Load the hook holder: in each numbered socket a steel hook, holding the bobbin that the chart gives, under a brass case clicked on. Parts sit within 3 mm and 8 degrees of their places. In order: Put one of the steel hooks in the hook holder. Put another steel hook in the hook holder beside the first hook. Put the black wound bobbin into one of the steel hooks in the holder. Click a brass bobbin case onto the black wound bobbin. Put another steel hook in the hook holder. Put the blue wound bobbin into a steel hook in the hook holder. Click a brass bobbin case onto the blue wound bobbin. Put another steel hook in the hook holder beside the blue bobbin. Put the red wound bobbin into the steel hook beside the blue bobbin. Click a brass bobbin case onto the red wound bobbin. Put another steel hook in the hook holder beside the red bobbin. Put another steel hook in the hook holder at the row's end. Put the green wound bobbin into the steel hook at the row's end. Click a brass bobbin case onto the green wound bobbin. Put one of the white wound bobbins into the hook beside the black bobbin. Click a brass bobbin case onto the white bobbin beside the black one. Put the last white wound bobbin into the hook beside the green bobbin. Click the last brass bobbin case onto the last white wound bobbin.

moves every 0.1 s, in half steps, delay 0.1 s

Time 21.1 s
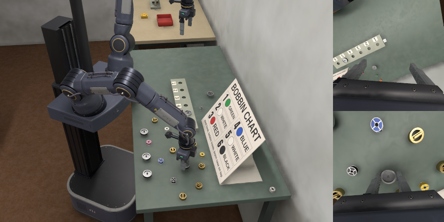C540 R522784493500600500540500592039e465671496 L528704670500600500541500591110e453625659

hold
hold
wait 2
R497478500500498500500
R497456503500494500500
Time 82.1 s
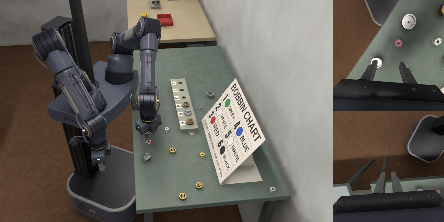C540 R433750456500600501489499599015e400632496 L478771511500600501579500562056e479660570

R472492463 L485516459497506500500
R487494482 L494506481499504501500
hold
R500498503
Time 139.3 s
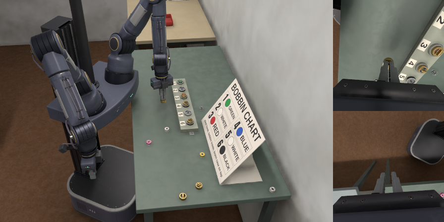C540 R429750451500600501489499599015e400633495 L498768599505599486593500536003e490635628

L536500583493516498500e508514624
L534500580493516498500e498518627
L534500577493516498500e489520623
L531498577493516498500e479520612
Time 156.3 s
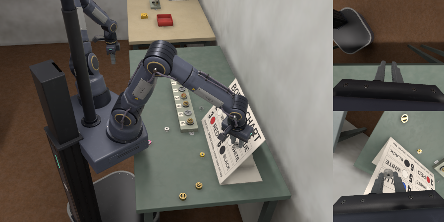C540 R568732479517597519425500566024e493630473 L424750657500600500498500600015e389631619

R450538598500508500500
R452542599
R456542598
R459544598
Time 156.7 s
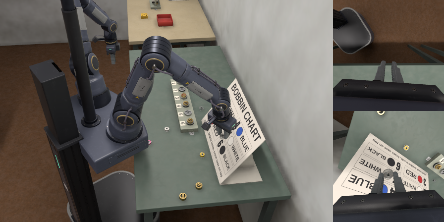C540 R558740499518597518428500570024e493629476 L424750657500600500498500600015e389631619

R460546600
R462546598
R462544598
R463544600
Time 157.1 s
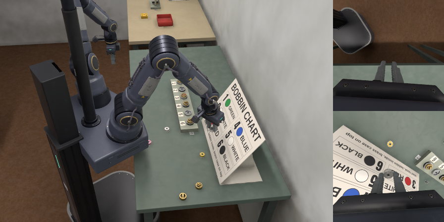C540 R550750520518597518428500570024e502632483 L424750657500600500498500600015e389631619

R464544601
R466544603
R466540603
R466538603
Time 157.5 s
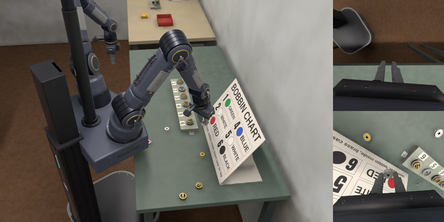C540 R543759541518597518428500570024e509634503 L424750657500600500498500600015e389631619

R464536604
R464532604
R467524604
R468518596
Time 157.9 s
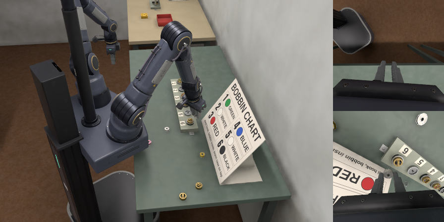C540 R537766562518597518428500570024e507639527 L424750657500600500498500600015e389631619

R470512586
R476506564
R485502543
R492500521
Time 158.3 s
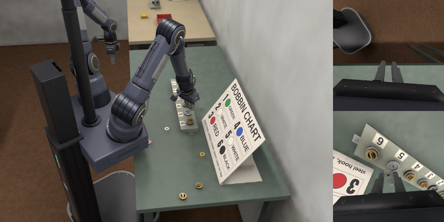C540 R531769579518597518428500570024e503642538 L424750657500600500498500600015e389631619

hold
hold
hold
hold
hold
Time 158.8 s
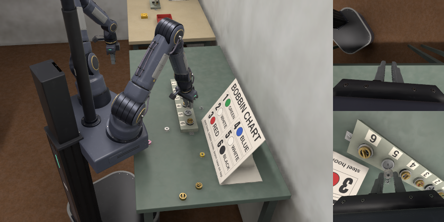C540 R531769581518597518428500570024e503642539 L424750657500600500498500600015e389631619

R502500496
hold
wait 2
R495510494
R492522494
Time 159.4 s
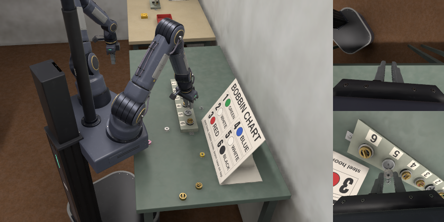C540 R531769580518597518428500570024e503643539 L424750657500600500498500600015e389631619

R492528494
R497524497
R500520497
R500516497
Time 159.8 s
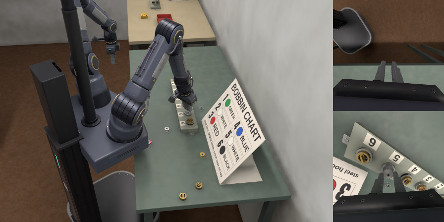C540 R530774580518597518428500570024e503646543 L424750657500600500498500600015e389631619

R500514497
R499512499
hold
hold
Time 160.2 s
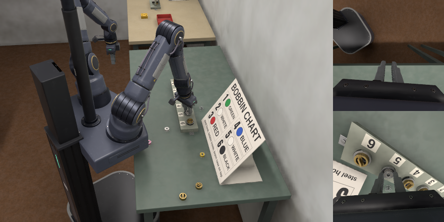C540 R530778580518597518428500570024e504648545 L424750657500600500498500600015e389631619

hold
R500500497500500500512
hold
hold
hold
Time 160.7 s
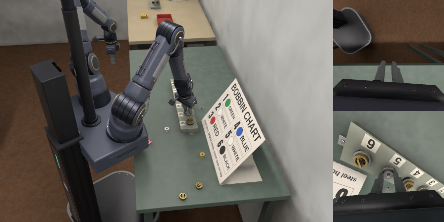C540 R530778580518597518428500570036e504648545 L424750657500600500498500600015e389631619

hold
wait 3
R499476496500508500500
R499456490499518501500
R502458460497526503500
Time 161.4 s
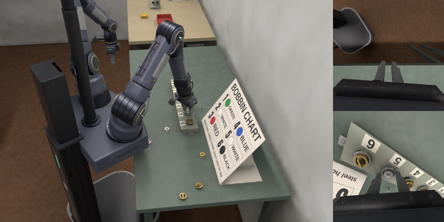C540 R530775580518597518431500572036e502645543 L424750657500600500498500600015e389631619

R504474424497532505486
R506490398497534505500
R505496386497536505500
R504502384497536505500
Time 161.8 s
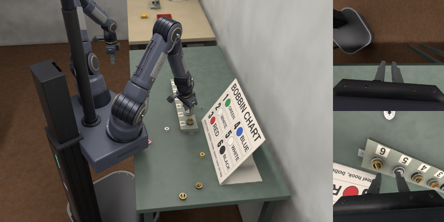C540 R531770561518598510451500587036e501639536 L424750657500600500498500600015e389631619

R505502383497536505500
R505502386498534507500
R505502383497536508500
R505502386498536507500
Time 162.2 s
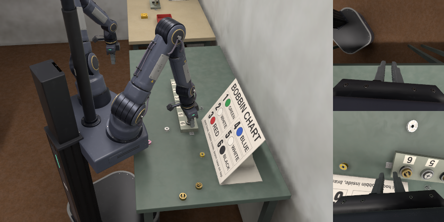C540 R532771538515599505475499597022e506637525 L424750657500600500498500600015e389631619

R505502386498534507500
R505502386498534507500
R504502384498534507500
R504502384500536506500
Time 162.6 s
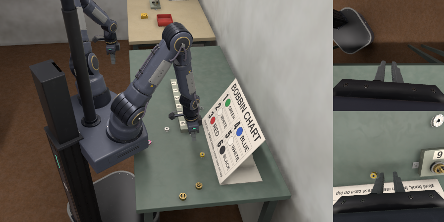C540 R533771518512599501496500600022e511637509 L424750657500600500498500600015e389631619

R504502384500536506500
R504502387500534506500
R504500387501534507500
R505500388501536507500
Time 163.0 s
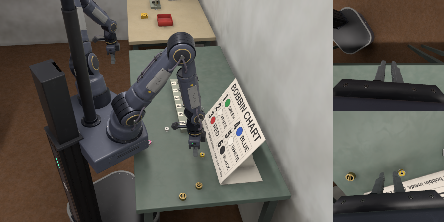C540 R534772495507600499521500598022e512637490 L424750657500600500498500600015e389631619

R505502388501536507500
R503502395502536506500
R502500409501534504500
R501500432501530504500
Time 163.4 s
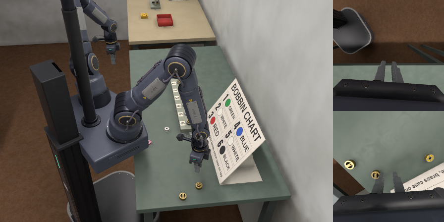C540 R535772471502600499547500588022e510639475 L424750657500600500498500600015e389631619

R501500453503522503500
R498500477501512501500
hold
hold
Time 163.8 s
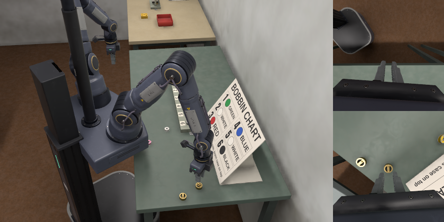C540 R535772465500600500556500583022e510640472 L424750656500600500498500600015e389631619

R499500499
R499502499
R499518499
R499536501
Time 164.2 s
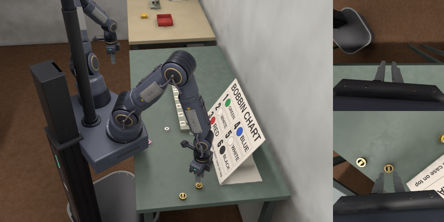C540 R535773465500600500556500583022e511641472 L424750657500600500498500600015e389631619

R500544500
R500540500
R499530499
R497518500500502500500
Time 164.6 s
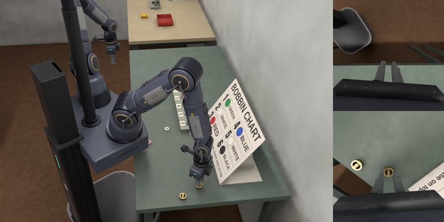C540 R536781465500600500556500583022e517647470 L424750657500600500498500600015e389631619

hold
R499502499
hold
R499500499500500500478
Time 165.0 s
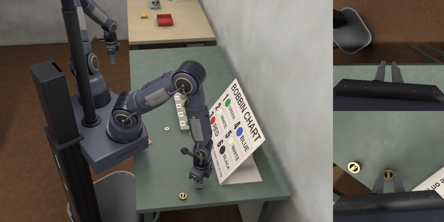C540 R535783465500600500557500582022e518648470 L424750657500600500498500600015e389631619

hold
R497498500
hold
hold
hold
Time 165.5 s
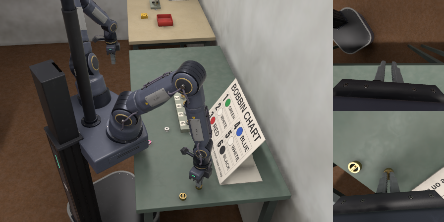C540 R535783465500600500557500582003e518648470 L424750657500600500498500600015e389631619

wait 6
R499498501
hold
hold
R497500500
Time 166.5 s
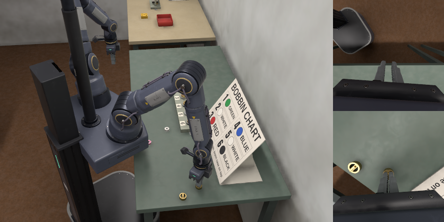C540 R535783465500600500557500582003e518648470 L424750657500600500498500600015e389631619

hold
R497496500500498500500
R499476499499490499500
R499454501499482496500
R499434517496474493500e445446514
R496428541496468493500e440442526
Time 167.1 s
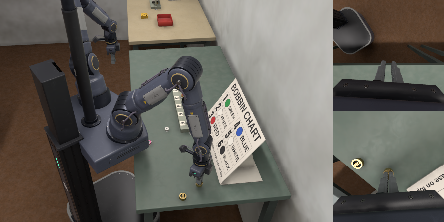C540 R535775466503600499547500588003e512642472 L424750657500600500498500600015e389631619

R496446573496466493500e458454546
R493470597498466491500e482470558
R493488613498464491500
R492496614498464491500
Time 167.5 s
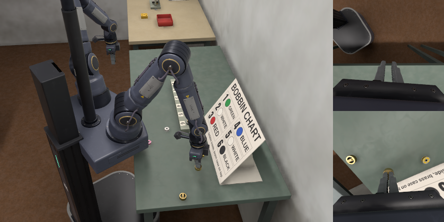C540 R534768484509600498525500597003e507634483 L424750657500600500498500600015e389631619

R492500617499464493500
R492500614500464492500
R490498616502464490500
R490498618502464490500
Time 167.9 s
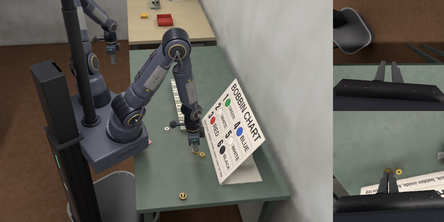C540 R533768508515599500499500600003e508633504 L424750657500600500498500600015e389631619

R492498617500464492500
R492500614500466492500
R492500617503464492500
R492500614505464490500
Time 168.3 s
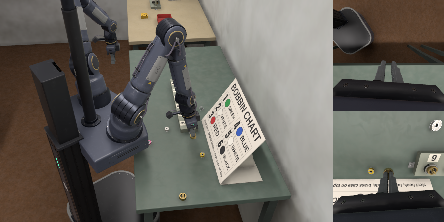C540 R532768532521598505475501597003e502634524 L424750657500600500498500600015e389631619

R492498614505464493500
R492498614505466493500
R490498616505466493500
R489500614506464492500
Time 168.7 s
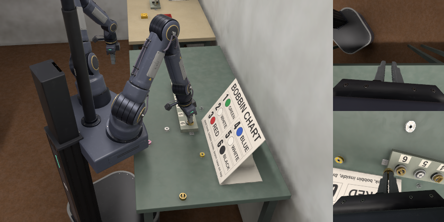C540 R530768556523596513451500587003e497637535 L424750657500600500498500600015e389631619

R491498604506464492500
R492498593506466492500
R495498569506470495500
R496498547504476496500
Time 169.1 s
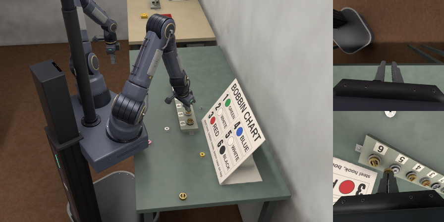C540 R528768576524594523431500572003e495639542 L424750657500600500498500600015e389631619

R499498523503486497500
hold
hold
hold
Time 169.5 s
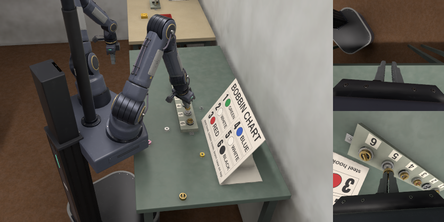C540 R528768579524594524428500569003e495640542 L424750657500600500498500600015e389631619

hold
hold
R502498496
R500498494
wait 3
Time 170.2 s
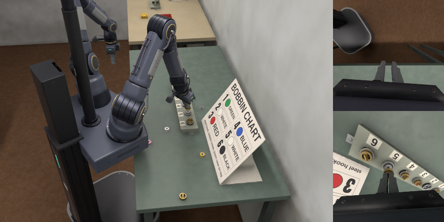C540 R528768578524594524428500569003e495640542 L424750657500600500498500600015e389631619

R498512494
R494524490
R494526490
R497520497
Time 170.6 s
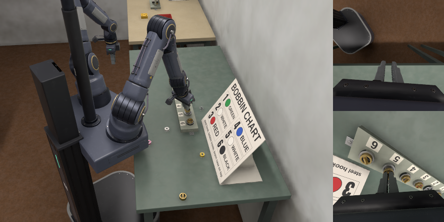C540 R528772577524594524428500569003e495642546 L424750657500600500498500600015e389631619

R507512505
R512506511
R511504509494500508500
R505506503488500513500
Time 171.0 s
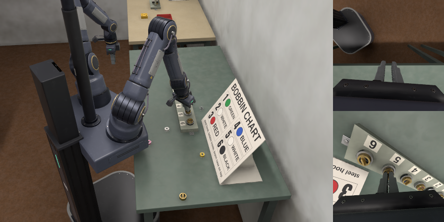C540 R529774579522595523428500569003e499644546 L424750657500600500498500600015e389631619

R506504500485500516500
R501504499485500513500e553516469
R495502494487500512500
R491502490490500509500
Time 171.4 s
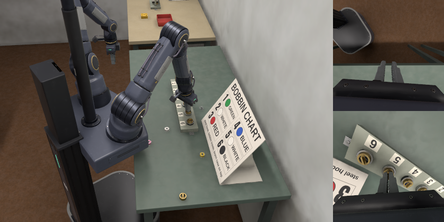C540 R529775579512599512428500569003e510647539 L424750657500600500498500600015e389631619

R493502493488500511500
R499502496484500515500
R501502499485500516500
R503502500488500513500
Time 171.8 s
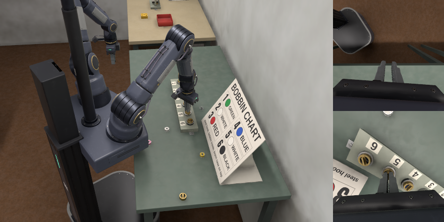C540 R529775579503600503428500569003e515650536 L424750657500600500498500600015e389631619

hold
R500500497497500503500
hold
hold
R500504497
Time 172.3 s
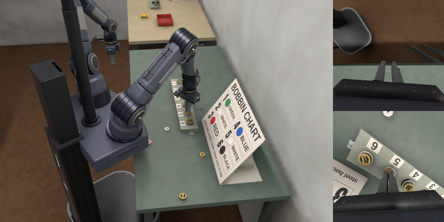C540 R529775579500600500428500569003e517652536 L424750657500600500498500600015e389631619

R500510497
R500516497
R500522497
hold
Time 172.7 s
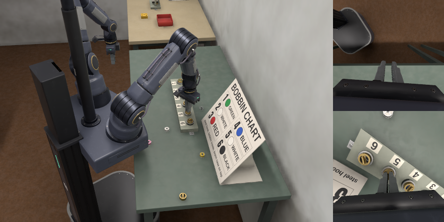C540 R529776579500600500428500569003e517653537 L424750657500600500498500600015e389631620

R500518494
R500508494
R500500494500500500512
R500498494
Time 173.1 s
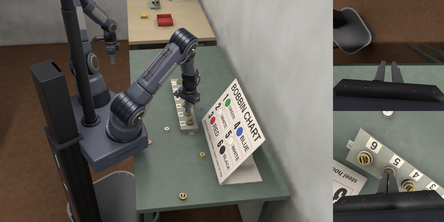C540 R529776579500600500428500569003e517653537 L424750657500600500498500600015e389631620

hold
hold
hold
hold
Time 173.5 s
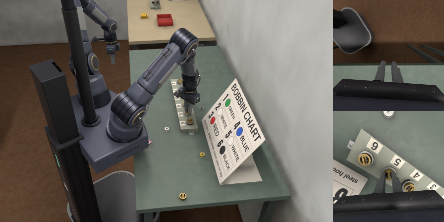C540 R529776579500600500428500569015e517652536 L424750657500600500498500600015e389631619

R499498499
R499498499
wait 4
R500498500
R499498501
hold
hold
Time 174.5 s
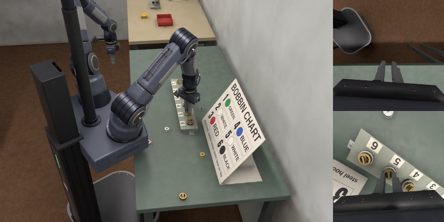C540 R529776579500600500428500569015e517652537 L424750657500600500498500600015e389631619

hold
R493482493
R484466482
R461470462
R437488441500500500526
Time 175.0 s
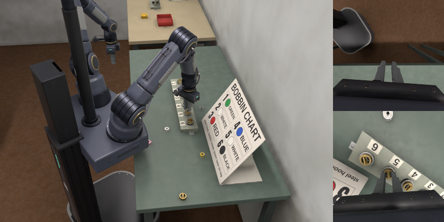C540 R527772577500600501428500569015e514647534 L424750657500600500498500600015e389631619

R421502429
R415508423
R418508426
R429506435
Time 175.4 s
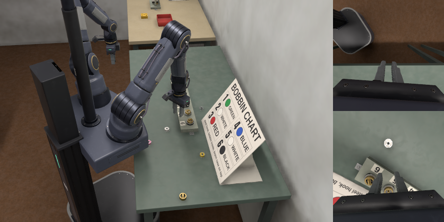C540 R511772563500600501428500569041e506641533 L424750657500600500498500600015e389631619

R448504450
R464504465
R481502482
hold
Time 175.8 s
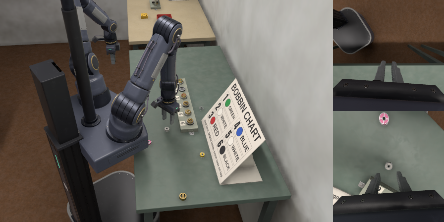C540 R501773554500600500428500569041e500638536 L424750657500600500498500600015e389631620

hold
R500524497
R499548499
R499554499
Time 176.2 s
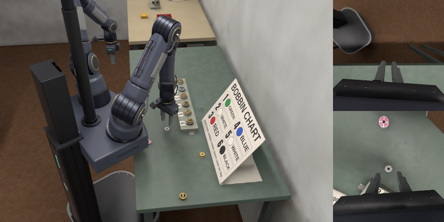C540 R501776554500600500428500569041e501642541 L424750657500600500498500600015e389631620

R499544499
R499530499500500500500
R499520499
hold
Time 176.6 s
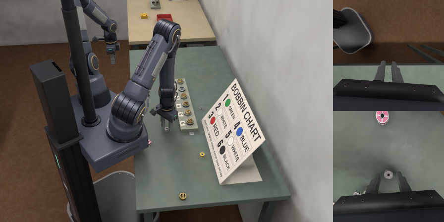C540 R501785554500600500428500569041e501648549 L424750657500600500498500600015e389631619

hold
hold
R500500497500500500460
hold
hold
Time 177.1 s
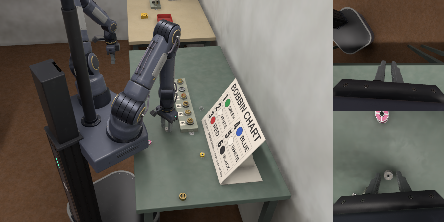C540 R501786554500600500428500569040e501649549 L424750657500600500498500600015e389631619

hold
hold
hold
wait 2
R500478497
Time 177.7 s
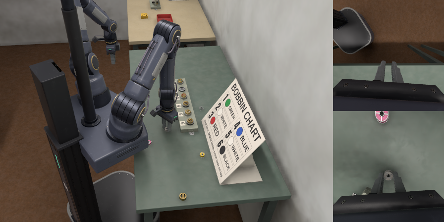C540 R501786554500600500428500569024e501649549 L424750657500600500498500600015e389631620

R500454500
R504436513
R510432532
R519446561
